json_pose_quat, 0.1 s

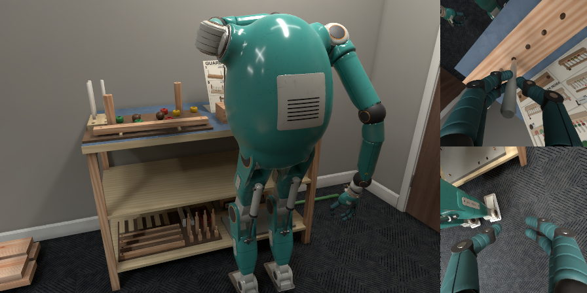R -99 -324 413, 30 13 -94, -24 -95 -21, 39, tips 0 -29 145, 12 28 147, -12 28 147. L 337 -172 1033, 0 0 -100, 71 70 0, 4, tips 0 11 145, 12 -9 146, -12 -11 147. Base. Camera -1063 551 1237, 89 -28 -37, -30 -95 -1
{"right": {"position": [-0.099, -0.324, 0.413], "rotation": [0.087, -0.976, 0.138, -0.142], "gripper": 0.039, "thumb": [0.000, -0.029, 0.145], "index": [0.012, 0.028, 0.147], "middle": [-0.012, 0.028, 0.147]}, "left": {"position": [0.337, -0.172, 1.033], "rotation": [0.001, -0.386, -0.922, 0.000], "gripper": 0.004, "thumb": [0.000, 0.011, 0.145], "index": [0.012, -0.009, 0.146], "middle": [-0.012, -0.011, 0.147]}, "base": [0.000, 0.000, 0.000]}

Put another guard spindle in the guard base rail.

{"right": {"gripper": 0.040, "index": [0.012, 0.028, 0.146], "middle": [-0.012, 0.028, 0.146]}, "left": {"position": [0.337, -0.171, 1.031], "rotation": [0.002, -0.389, -0.921, 0.000], "gripper": 0.000, "thumb": [0.000, 0.002, 0.141], "index": [0.012, -0.003, 0.144], "middle": [-0.012, -0.002, 0.143]}}
